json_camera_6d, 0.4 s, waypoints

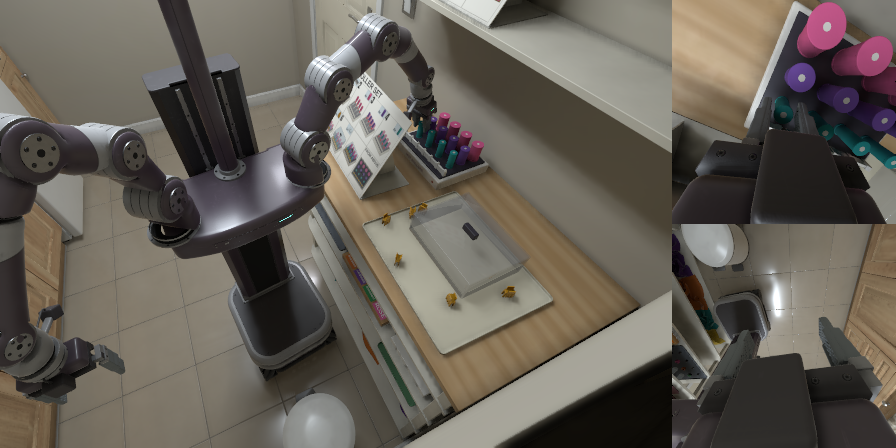R -478 304 649, 0 62 79, -86 41 -31, 94. L 315 -363 1224, 23 44 87, 65 60 -47, 35. Base. Camera 840, 0 -62 -79
{"right": {"position": [-0.478, 0.304, 0.649], "rotation": [0.513, 0.676, -0.530, -0.859, 0.405, -0.314], "gripper": 0.094}, "left": {"position": [0.315, -0.363, 1.224], "rotation": [0.727, -0.671, 0.145, 0.647, 0.598, -0.474], "gripper": 0.035}, "base": [0.000, 0.000, 0.000]}

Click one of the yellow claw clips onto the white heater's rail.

{"right": {"position": [-0.478, 0.304, 0.649], "rotation": [0.513, 0.676, -0.529, -0.859, 0.405, -0.314], "gripper": 0.094}, "left": {"position": [0.318, -0.382, 1.191], "rotation": [0.743, -0.656, 0.137, 0.629, 0.613, -0.478], "gripper": 0.035}, "base": [0.000, 0.000, 0.000]}
